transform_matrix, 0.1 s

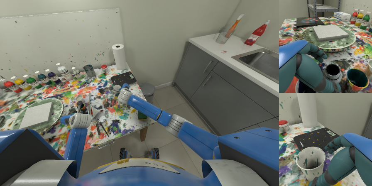R 600 154 78, 30 57 -77, 88 -47 0, 88, tips 15 -5 124, 21 98 125, 4 99 125. L 394 435 73, 62 24 -74, 36 -93 0, 72, tips 15 -4 125, 21 -91 126, 4 -91 125. Base. Head 0 52. Camera 128 1 651, 62 0 -79, 0 -100 0
right matrix: 0.362 0.882 0.301 0.600 0.676 -0.471 0.567 0.154 0.642 -0.001 -0.767 0.078; gripper: 0.088; thumb: 0.015 -0.005 0.124; index: 0.021 0.098 0.125; middle: 0.004 0.099 0.125
left matrix: 0.693 0.363 0.623 0.394 0.270 -0.932 0.243 0.435 0.669 0.000 -0.744 0.073; gripper: 0.072; thumb: 0.015 -0.004 0.125; index: 0.021 -0.091 0.126; middle: 0.004 -0.091 0.125
base: 0.000 0.000 0.000
head: -0.002 0.906

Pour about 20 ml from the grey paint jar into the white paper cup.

right matrix: 0.355 0.884 0.303 0.608 0.677 -0.467 0.568 0.169 0.644 0.003 -0.765 0.063; gripper: 0.081; thumb: 0.015 -0.002 0.124; index: 0.021 0.095 0.125; middle: 0.004 0.095 0.125
left matrix: 0.693 0.363 0.623 0.403 0.270 -0.932 0.243 0.439 0.669 0.000 -0.743 0.050; gripper: 0.070; thumb: 0.015 -0.005 0.125; index: 0.021 -0.089 0.126; middle: 0.004 -0.089 0.125
head: -0.003 0.907
